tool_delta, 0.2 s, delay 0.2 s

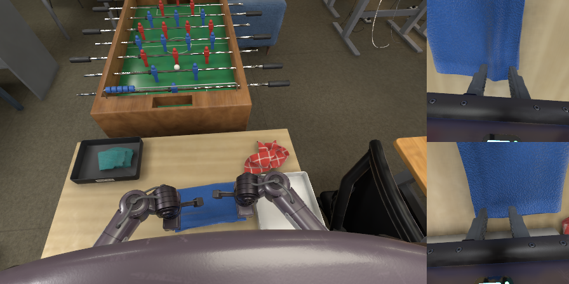R 97 767 194, -1 100 0, -8 0 100, 33. L -129 760 155, 0 100 0, 8 0 -100, 33. Base. Camera 815, 0 85 53, 100 0 0

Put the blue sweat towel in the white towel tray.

R500500500500500500500 L486483501499520500508 B500500500
